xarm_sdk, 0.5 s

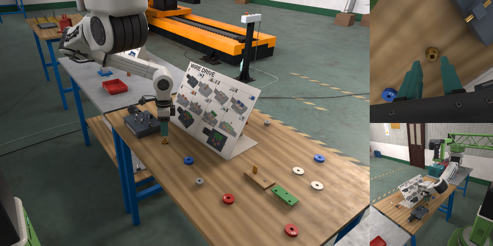R 544 197 66, 0 1 -100, 51 86 0, 32. Base. Camera 95 -662 695, 46 72 -52, 84 -54 0
arm.set_servo_cartesian([543.8, 196.8, 66.0, 179.9, -0.4, 149.6])
arm.set_gripper_position(289)
base.move(0.0, 0.0, 0.0)

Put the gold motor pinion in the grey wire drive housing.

arm.set_servo_cartesian([544.1, 198.8, 55.0, 179.9, -0.4, 150.1])
